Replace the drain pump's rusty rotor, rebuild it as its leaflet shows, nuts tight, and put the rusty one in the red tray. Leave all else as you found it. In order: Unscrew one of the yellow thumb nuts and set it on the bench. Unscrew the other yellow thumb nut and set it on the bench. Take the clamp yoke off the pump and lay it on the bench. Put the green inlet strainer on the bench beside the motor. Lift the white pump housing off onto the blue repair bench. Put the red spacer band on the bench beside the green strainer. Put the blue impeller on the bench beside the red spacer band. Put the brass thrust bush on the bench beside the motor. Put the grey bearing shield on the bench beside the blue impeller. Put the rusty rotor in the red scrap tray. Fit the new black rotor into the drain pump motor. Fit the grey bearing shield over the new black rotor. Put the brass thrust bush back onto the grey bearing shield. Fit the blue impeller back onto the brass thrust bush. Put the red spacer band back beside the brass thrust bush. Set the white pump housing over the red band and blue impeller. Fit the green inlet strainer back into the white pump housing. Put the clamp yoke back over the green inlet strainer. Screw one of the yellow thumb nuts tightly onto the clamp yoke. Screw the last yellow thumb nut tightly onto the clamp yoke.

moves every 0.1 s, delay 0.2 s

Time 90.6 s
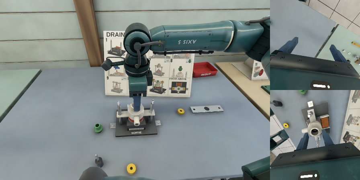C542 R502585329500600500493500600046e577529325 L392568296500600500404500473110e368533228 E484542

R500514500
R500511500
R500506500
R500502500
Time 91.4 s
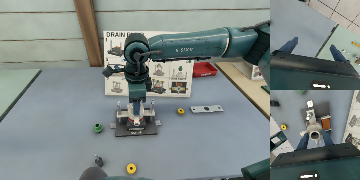C542 R502590329500600500493500600045e577531325 L392568296500600500404500473110e368533228 E484542

hold
hold
hold
R500487500
R500474500
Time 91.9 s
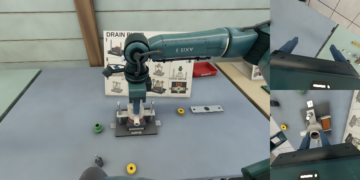C542 R502590329500600500493500600033e577531325 L392568296500600500404500473110e368533228 E484542

R500468500
R500468500
R500468500
R503469500
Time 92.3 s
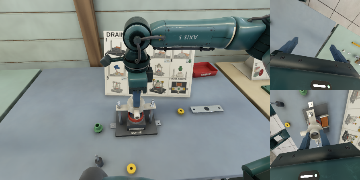C542 R502580329500600500493500600033e577528325 L392568296500600500404500473110e368533228 E484542

R517473499
R534478498e531491486
R546487496
R551497495
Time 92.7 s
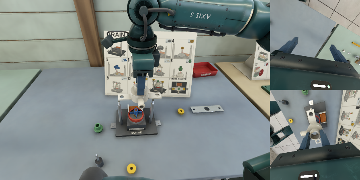C542 R507567328500600500493500600033e579522323 L392568296500600500404500473110e368533228 E484542

R551507495
R550514496
R547522496
R543529496
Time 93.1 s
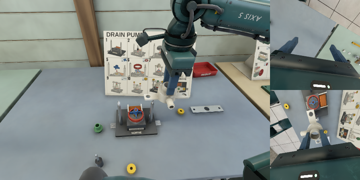C542 R529567326499600500493500600033e599525313 L392568296500600500404500473110e368533228 E484542

R536536496
R530542497
R523546498
R516548498
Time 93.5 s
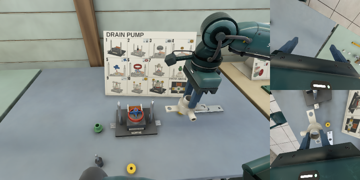C542 R546581325500600499493500600033e615534300 L392568296500600500404500473110e368533228 E484542

R509546498
R504542499e502507498
R502530499501500500500e500504501
R500517500e499502501
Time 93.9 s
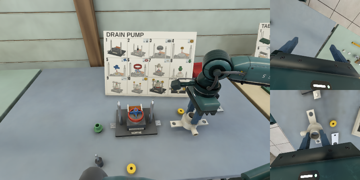C542 R552602324500600499493501600033e620540293 L392568296500600500404500473110e368533228 E484542

R500507500
hold
hold
hold
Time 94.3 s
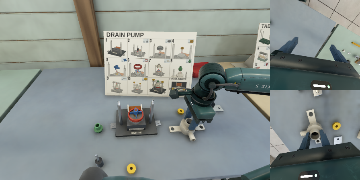C542 R552608324500600500493500600033e620542294 L392568296500600500404500473110e368533228 E484542

R500500500500500500513
hold
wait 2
R500498500
R499487500
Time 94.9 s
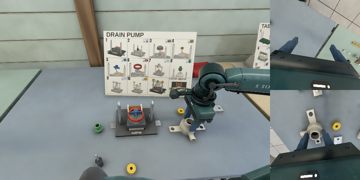C542 R552608324500600500493500600046e620542293 L392568296500600500404500473110e368533228 E484542

R497473501
R489463502
R479459502500500500524
R469461503
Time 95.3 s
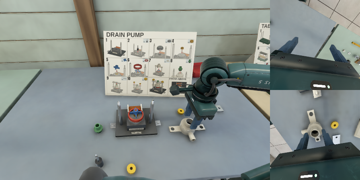C542 R552602324500600500493500600046e620540293 L392568296500600500404500473110e368533228 E484542

R461466504e471481533
R456472504
R453476504
R451483504
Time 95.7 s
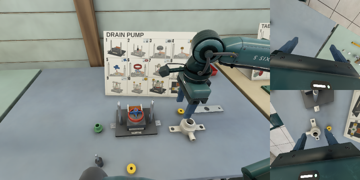C542 R539586325500600500493500600066e611534304 L392568296500600500404500473110e368533228 E484542

R450489505
R450501505
R453513504e456497520
R464530503
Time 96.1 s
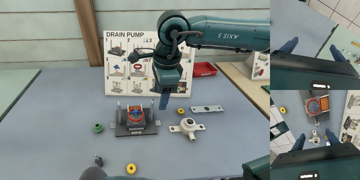C542 R518577327500600500493500600070e592528318 L392567296500600500404500473110e368533229 E484542

R479541502
R491540501
R498531500
R500517500
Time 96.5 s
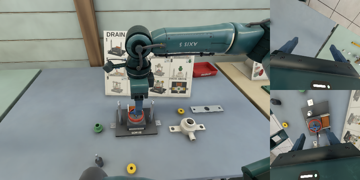C542 R503588328501600500493500600070e577531325 L392567296500600500404500473110e368533229 E484542

R501506500
hold
hold
R500507500
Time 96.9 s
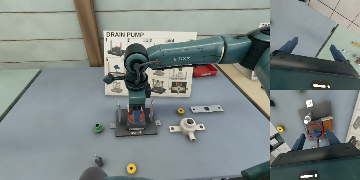C542 R502597329500600500493500600070e576535326 L392567296500600500404500473110e368533228 E484542

R500514500500500500460
R500511500499500500460
R500503500500500500460
R500500500500500500460
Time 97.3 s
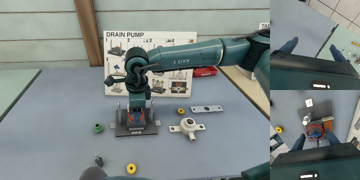C542 R502600329500600500493500600068e576537326 L392567296500600500404500473110e368533228 E484542

R500500500500499500490
R500500500500500500490
R500500500500500500490
hold
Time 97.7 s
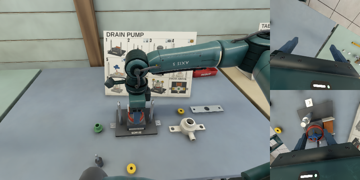C542 R502601329500600500493500600057e576537326 L392567296500600500404500473110e368533228 E484542

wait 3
R500486500
R500473500
R500465500
R499463500
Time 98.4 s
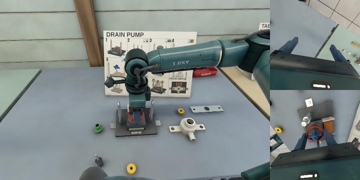C542 R502599329500600500493500600057e576536326 L392567296500600500404500473110e368533228 E484542

R494457499
R486454497e487473499
R473465494e473477502
R461482492
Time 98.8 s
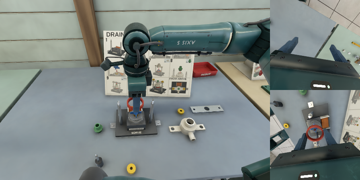C542 R501582328500600500493500600057e576529325 L392567296500600500404500473110e368533228 E484542

R455504490
R453520489
R456530489
R458535490
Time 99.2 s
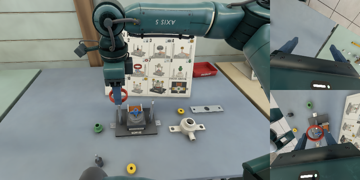C542 R486573325500600500493500600057e560523327 L392567296500600500404500473110e368533228 E484542

R461539491
R463541492
R465542492
R467544492
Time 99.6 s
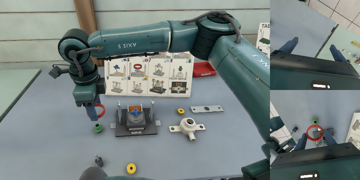C542 R467588321501600500493501600057e541530327 L392567296500600500404500473110e368533228 E484542

R473544494
R480540496
R489531498
R497519499
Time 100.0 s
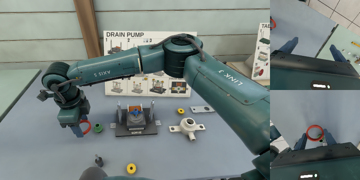C542 R453606317501600500493501600057e527540324 L392567296500600500404500473110e368533229 E484542

R500509500
hold
hold
hold
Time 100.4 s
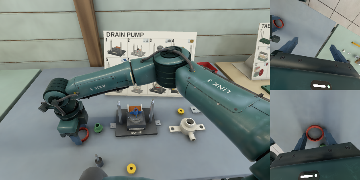C542 R450615317500600500493500600057e523545322 L392567296500600500404500473110e368533228 E484542

hold
R500500500500500500513
hold
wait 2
R500497500
